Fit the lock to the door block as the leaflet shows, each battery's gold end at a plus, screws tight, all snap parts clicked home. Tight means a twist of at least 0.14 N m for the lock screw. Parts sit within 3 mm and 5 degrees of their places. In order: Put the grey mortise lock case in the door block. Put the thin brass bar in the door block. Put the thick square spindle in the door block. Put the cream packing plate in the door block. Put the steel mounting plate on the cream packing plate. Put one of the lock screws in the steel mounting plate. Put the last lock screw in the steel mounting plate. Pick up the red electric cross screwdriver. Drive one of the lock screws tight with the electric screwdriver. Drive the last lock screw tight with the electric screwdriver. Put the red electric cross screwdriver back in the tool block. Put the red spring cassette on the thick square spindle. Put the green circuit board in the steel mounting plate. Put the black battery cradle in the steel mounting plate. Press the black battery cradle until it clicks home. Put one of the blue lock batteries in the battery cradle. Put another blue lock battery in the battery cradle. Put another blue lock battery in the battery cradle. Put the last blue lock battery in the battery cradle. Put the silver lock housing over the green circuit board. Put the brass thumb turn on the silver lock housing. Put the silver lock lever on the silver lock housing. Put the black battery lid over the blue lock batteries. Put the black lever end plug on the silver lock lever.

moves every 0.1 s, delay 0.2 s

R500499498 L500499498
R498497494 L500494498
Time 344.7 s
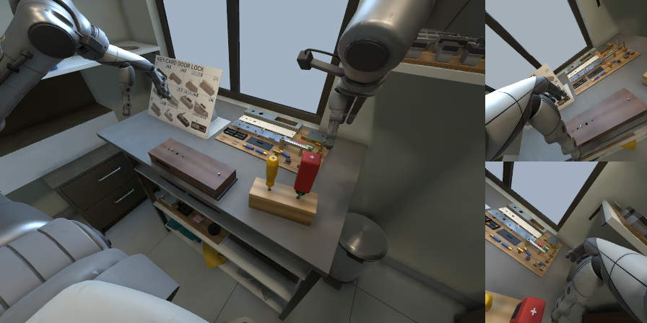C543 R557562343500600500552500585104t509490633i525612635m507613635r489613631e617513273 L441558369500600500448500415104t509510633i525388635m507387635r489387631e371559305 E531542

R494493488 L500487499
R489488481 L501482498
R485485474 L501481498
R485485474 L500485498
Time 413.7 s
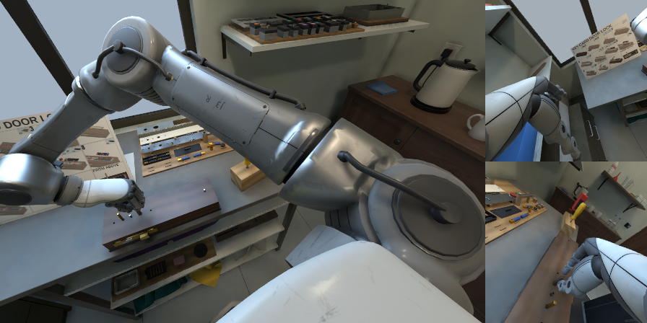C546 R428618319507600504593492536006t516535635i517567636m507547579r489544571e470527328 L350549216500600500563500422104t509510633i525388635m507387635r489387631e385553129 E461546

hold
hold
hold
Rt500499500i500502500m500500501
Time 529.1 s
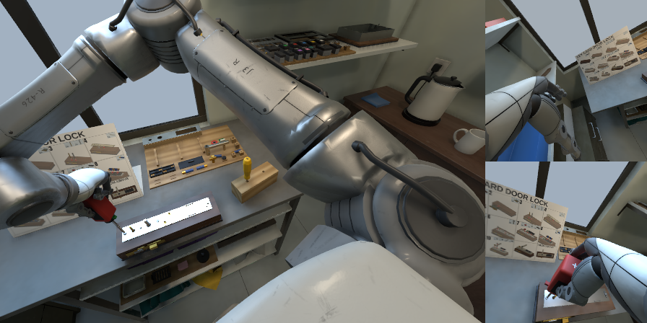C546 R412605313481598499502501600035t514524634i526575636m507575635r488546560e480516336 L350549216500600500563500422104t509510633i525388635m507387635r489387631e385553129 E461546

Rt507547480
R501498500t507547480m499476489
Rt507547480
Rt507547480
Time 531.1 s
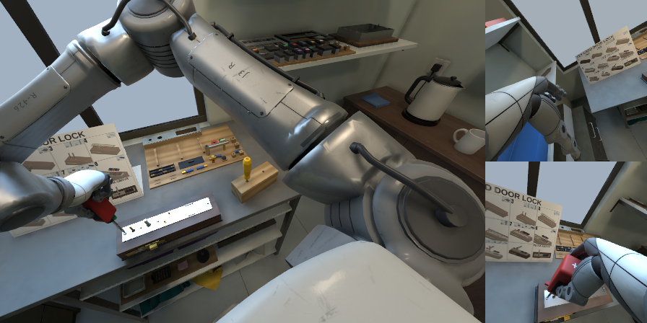C546 R412606313480598502511500599035t514523634i526575636m507575635r488546560e477517334 L350549216500600500563500422104t509510633i525388635m507387635r489387631e385553129 E461546

Rt506547480
R502501500t506547480
R502502500t506547480
Rt506547480
R501502501500501500500t506547480
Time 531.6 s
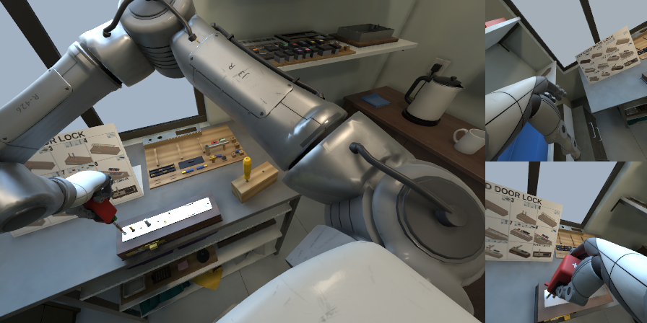C546 R412607313480598501511501599035t514524634i526575636m508575635r488546560e478518334 L350549216500600500563500422104t509510633i525388635m507387635r489387631e385553129 E461546

R501503501t506547480
Rt506547480m498476490
Rt506547480
Rt506547480
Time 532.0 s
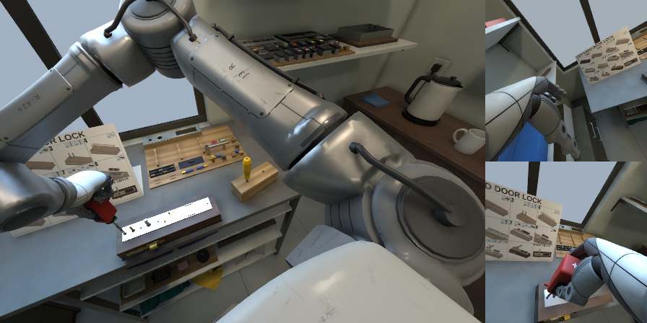C546 R412607313480598501511501599035t514523634i526574636m508575635r488546560e477518335 L350549216500600500563500422104t509510633i525388635m507387635r489387631e385553130 E461546

Rt507547480
Rt507547480
Rt507547480
Rt507547480
Rt507547480
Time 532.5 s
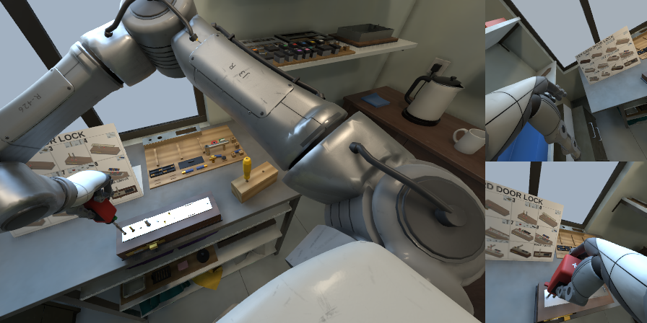C546 R412607313480598501510501600035t514523634i527574636m508576635r488546560e478518335 L350549216500600500563500422104t509510633i525388635m507387635r489387631e385553130 E461546

Rt507547480
Rt507547480
Rt507547480
Rt507547480
Rt507547480
Rt507547480
Rt507547480
Rt507547480
Rt507547480
Rt507547480
Rt507547480
Rt507547480
Rt507547480
Rt507547480
Rt507547480
Rt507547480
Rt507547480
Rt507547480
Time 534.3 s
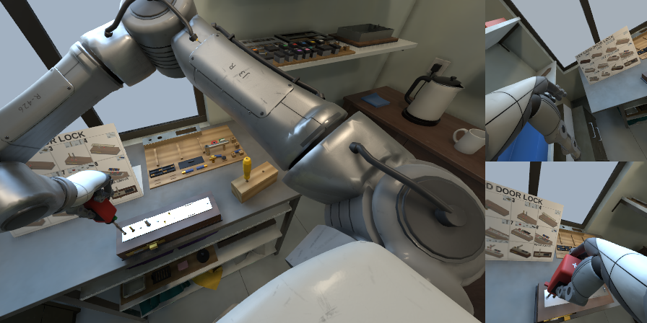C546 R412607313480598501510501599035t514523634i526574636m508575635r488546560e478518335 L350549216500600500563500422104t509510633i525388635m507387635r489387631e385553130 E461546

Rt507547480m498476489
Rt507547480
Rt507547480
Rt507547480
Rt507547480
Rt508547480
Rt508547480
Rt508547480
Rt508547480
Rt508547480
Rt508547480
Rt508547480
Rt508547480
Rt508547480
Rt508547480
Rt508547480
Rt508547480
Rt508547480
Rt508547480
R501504500t508547480
R501503500501503500500t508547480
Rt508547480
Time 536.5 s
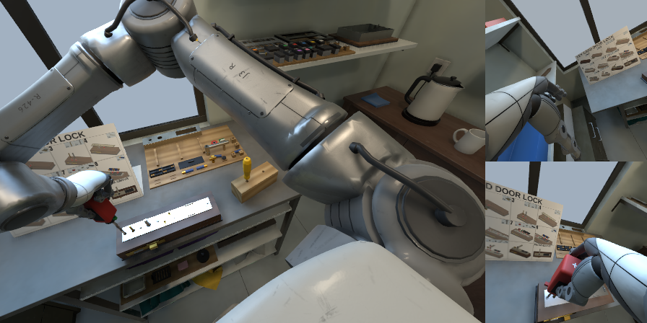C546 R412607313480598501510501599035t514523633i526574636m508575635r488546560e478518335 L350549216500600500563500422104t509510633i525388635m507387635r489387631e385553130 E461546

R501503500500502500500t508547480
Rt508547480
Rt508547480
Rt508547480
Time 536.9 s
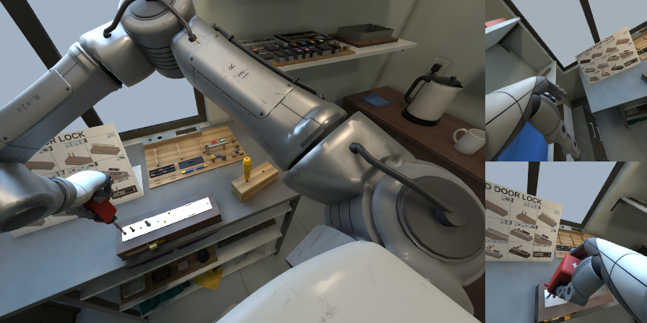C546 R412607313480598501511501599035t514523634i526574636m508575635r488546560e477518335 L350549216500600500563500422104t509510633i525388635m507387635r489387631e385553130 E461546

Rt508547480
Rt508547480
Rt508547480
Rt508547480
Rt508547480
Rt508547480
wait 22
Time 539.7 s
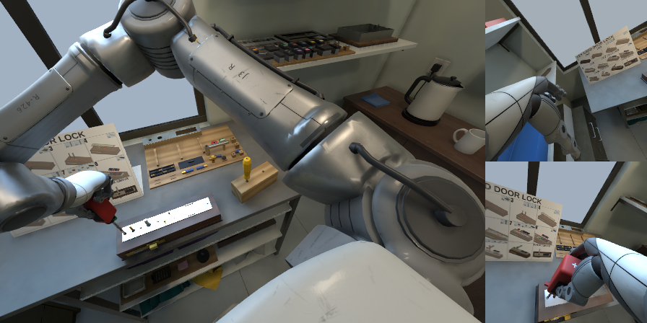C546 R412607313480598501512501599035t514523634i526574636m508575635r488546560e477518334 L350549216500600500563500422104t509510633i525388635m507387635r489387631e385553130 E461546

hold
hold
hold
hold
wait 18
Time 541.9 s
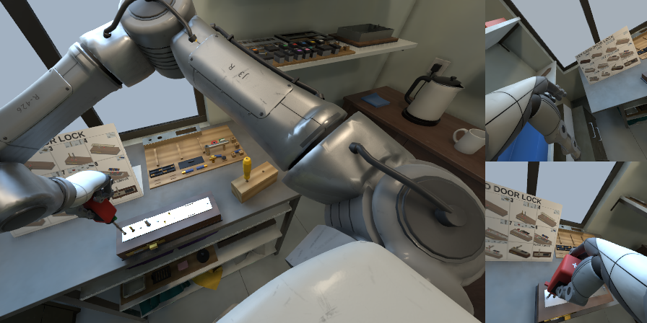C546 R412607313480598501512501599035t514523634i526574636m507575635r488546560e477518334 L350549216500600500563500422104t509510633i525388635m507387635r489387631e385553130 E461546

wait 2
R502504500
hold
R502503500
hold
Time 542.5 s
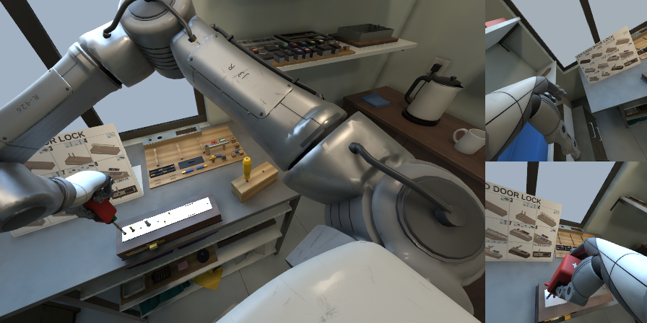C546 R412607313480598501512501599035t514523634i526574636m507575635r488546560e477518334 L350549216500600500563500422104t509510633i525388635m507387635r489387631e385553130 E461546

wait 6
Rt509547480i496473490
hold
hold
R501501501501499500500
R501499501501498500500
R502498501500497500500
R502498500500497500500
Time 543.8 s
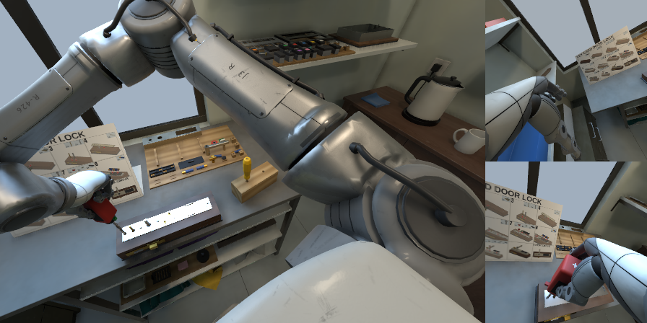C546 R412607313480598502510500599035t514523634i525574636m507575635r488546560e478518334 L350549216500600500563500422104t509510633i525388635m507387635r489387631e385553130 E461546

R502497500500498500500
R501496500501498500500
R501496500501498500500
R502495500500498500500
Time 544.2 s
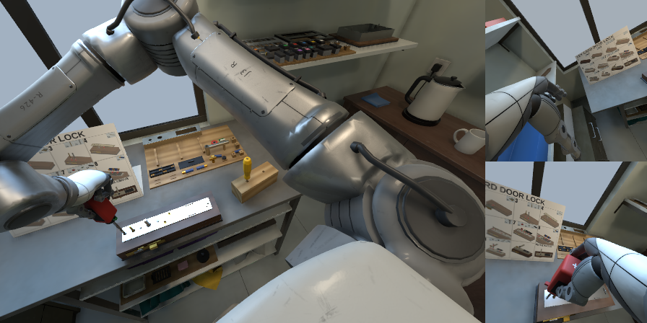C546 R412607313480598500506501600035t514523634i524575636m507575635r488546560e479517335 L350549216500600500563500422104t509510633i525388635m507387635r489387631e385553129 E461546

R502496500500498501500
R502496500500498501500
R502494500500498500500t508547480
R501491499500498500500t508547480i498473490
